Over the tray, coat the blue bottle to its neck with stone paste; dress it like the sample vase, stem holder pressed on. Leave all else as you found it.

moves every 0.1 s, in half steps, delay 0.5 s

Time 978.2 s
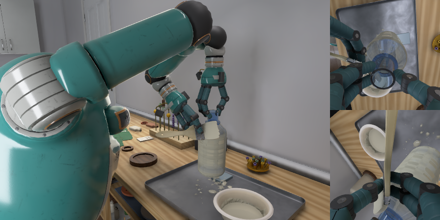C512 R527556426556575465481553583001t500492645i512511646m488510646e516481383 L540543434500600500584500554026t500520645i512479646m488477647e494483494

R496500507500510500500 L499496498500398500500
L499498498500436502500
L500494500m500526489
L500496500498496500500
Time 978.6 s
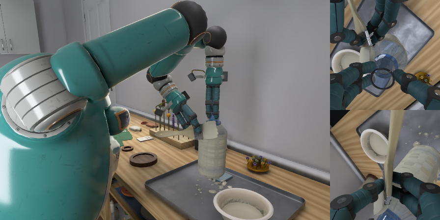C512 R526556428553575460488553584001t500493645i512512646m488510646e514480386 L540543434500600500520500598026t500521645i512479646m488477647e493479492

hold
hold
hold
hold
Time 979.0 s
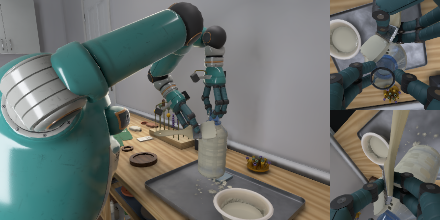C512 R525556429550575457493553585001t500493645i512512647m488510646e512480388 L540543434500600500462499593026t500520645i512479646m488477647e491475491

hold
hold
hold
hold
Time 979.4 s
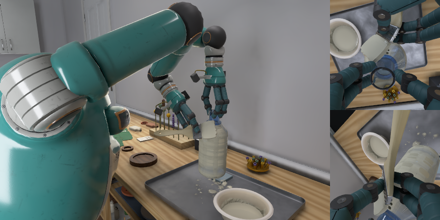C512 R525556429551575457493553585001t500493645i512512647m488510646e512480388 L540543434500600500462500592026t500521645i512479646m488477647e491475491

hold
hold
R500490475497498493500
R496484446498496489500e496460472
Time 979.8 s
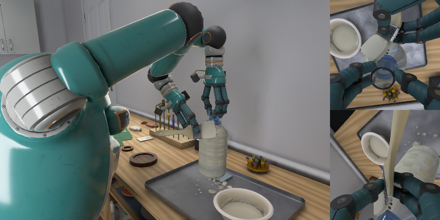C512 R525556429551575457493553585001t500493645i512512647m488510646e512480388 L540543434500600500462500592026t500521645i512479646m488477647e491475491

R486490421506502508500e509446434
R472502407519512533500e537462387 L498496500500508500500
R467510402526516549500e557494353 L500498500500544500500
R471514405527516553500e559522335 L502498499500584500500
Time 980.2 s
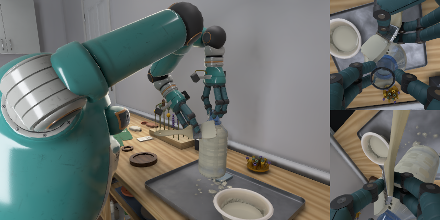C512 R525556428551575457493553585001t500493645i512512647m488511646e512480388 L540543434500600500462500592026t500520645i512479646m488477647e491475491

R482518412528518556500 L502498500502604500500
R492522420528518556500 L500498502502608500500
R511524435528518556500 L498498500500608500500
R530530450526518555500 L500498500500606500500
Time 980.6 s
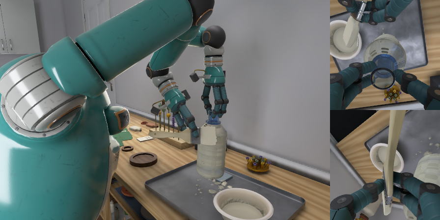C512 R521555411540583462491545589001t500493645i512512647m488511646e515472374 L540543434500600499468501595026t500520645i512479646m488477647e491475491

R553536467527518553500 L500498500500606500500
R570540479529516554500 L500496500500608500500e503512503
R584540493527516551500 L500496502500604500500
R590542500526514547500 L500496500500598500500
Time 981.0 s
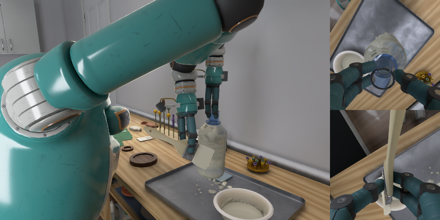C512 R517560393499598479489520597001t500493645i512512647m488511646e525479339 L540543434500600500542500591026t500520645i512479646m488477647e493479492

R583542505523512542500 L500500500500590500500
R574538507519512535500e521568550 L500498500500582500500
R564538507516510530500e517564559 L498496500500580500500e501508504
R547548503513508522500e512564556 L498498501500590500500t500471486m500527488
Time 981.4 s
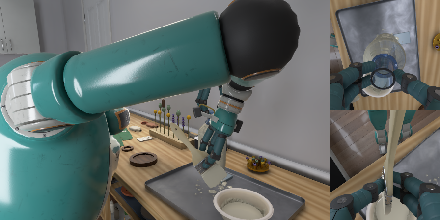C512 R528567387459591502499497600001t500493645i512512647m488511646e527495319 L540543434500600500594500534026t500520645i512479646m488477647e494483493

R531556501509506514500e504558546 L500494500499602498500
R514562501e500548537 L500496500498606500500
R504568501e498544526 L498500500500606500500
R502556500e497534520 L500496500500608498500
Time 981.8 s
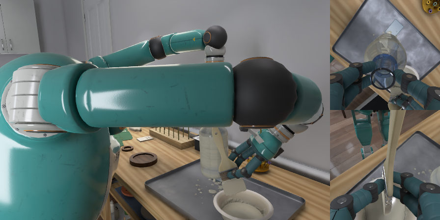C512 R545576389435573520511483598001t500493645i512512647m488511646e531512325 L540543434499600501595501470026t500520645i512479646m488477647e495487494

R500550500e498530518 L498500500500608500500
R500528500 L500496500500608500500
L500496500500600500500
L500498500500562500500
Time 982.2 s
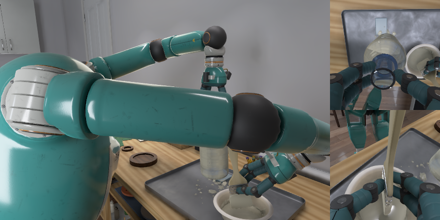C512 R550588389429565526516479597001t500493645i512512647m488511646e532525336 L540543434500600500550500413026t500521645i512479646m488477647e496489495

R498504500500500500500 L500498500500524500500
hold
hold
Rt500528482m500476488
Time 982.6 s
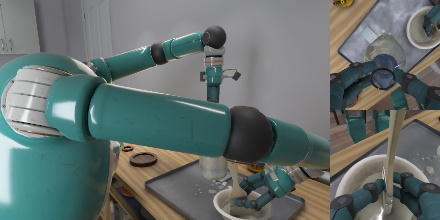C512 R550596389429565526516479597001t500493645i512512647m488511646e532531339 L540543434500600500473500404026t500521645i512479646m488477647e497492495

hold
hold
hold
hold
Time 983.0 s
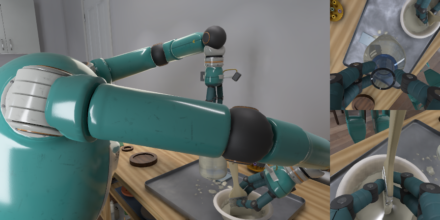C512 R550596389429565526516479596001t500493645i512512647m488511646e532531339 L540543434500600500455500411026t500521645i512479646m488477647e497494495

hold
hold
hold
hold
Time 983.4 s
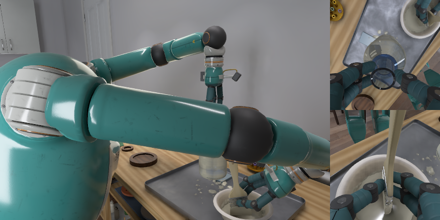C512 R550596389429565526516479596001t500493645i512512647m488511646e532531339 L540543434500600500455500410026t500521645i512479646m488477647e497494495

hold
R498474500
R498442501499500498500
R496410501498496491500
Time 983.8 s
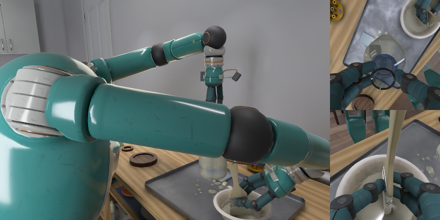C512 R550596389429565526516479596001t500493645i512512647m488511646e532531339 L540543434500600500456500410026t500521645i512479646m488477647e497494495

R489402502495490485500e502420464
R480420506493482468500e497410460
R469450509492474455500e491414461
R465464508490470446500
